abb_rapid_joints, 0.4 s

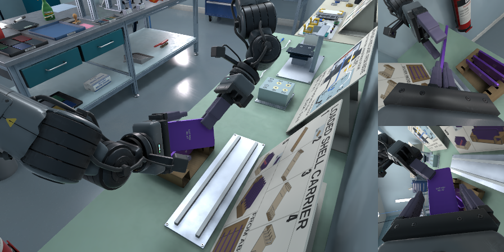R joints 34 37 -57 65 -52 32 -102, 473 -122 209, 4 91 -41, 33 -40 -86, 88. L joints 70 9 -128 52 -2 48 -162, 501 -55 217, -26 -79 -56, -63 58 -51, 6. Torso joints 694. Base. Camera 732 -474 586, -44 65 -62, 84 54 -3
T_ROB_R: MoveAbsJ [33.7,37.0,-57.2,64.7,-52.5,32.0,-101.7], vmax, fine, tool0;
T_ROB_R: g_MoveTo 87.6;
T_ROB_L: MoveAbsJ [70.1,9.1,-127.7,52.2,-1.5,48.1,-161.8], vmax, fine, tool0;
T_ROB_L: g_MoveTo 6.3;
Set_torso [693.6];
Set_base [0.0,0.0,0.0];

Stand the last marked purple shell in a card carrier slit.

T_ROB_R: MoveAbsJ [33.7,38.7,-56.9,65.8,-53.1,32.7,-101.6], vmax, fine, tool0;
T_ROB_R: g_MoveTo 88.2;
T_ROB_L: MoveAbsJ [70.0,9.1,-127.7,52.1,-1.5,48.2,-161.8], vmax, fine, tool0;
T_ROB_L: g_MoveTo 0.3;
Set_base [-0.1,0.0,0.0];
